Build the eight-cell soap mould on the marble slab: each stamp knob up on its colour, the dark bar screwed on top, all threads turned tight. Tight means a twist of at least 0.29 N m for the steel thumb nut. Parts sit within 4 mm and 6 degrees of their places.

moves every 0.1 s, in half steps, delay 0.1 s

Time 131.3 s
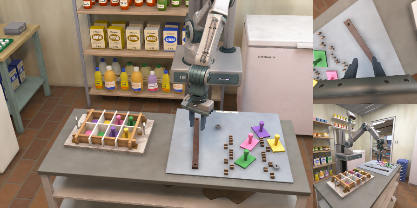C533 R537726554500600500418500557036e560615621

R623502442500516500500e562542485
R621506442500516498500e558548483
R619514442500514498500
R605522448498510500500
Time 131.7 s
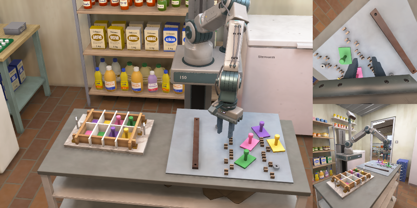C533 R563727542500600500426500567036e574624618

R589528458498506500500
R559532473
R532534485500502498500
R510522494
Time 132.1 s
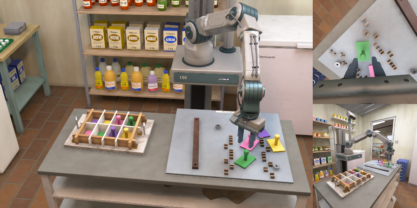C533 R579733534500600499428500570036e581635614

hold
hold
hold
R500500500
hold
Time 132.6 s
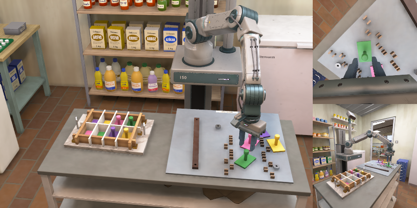C533 R580735534501600500429501570036e582637613

R500510500
R500528500
R500538498
R500538500
R500526500
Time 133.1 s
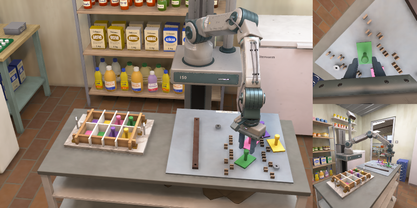C533 R580739534501600500429501570036e582640612

hold
hold
hold
R500500500500500500464
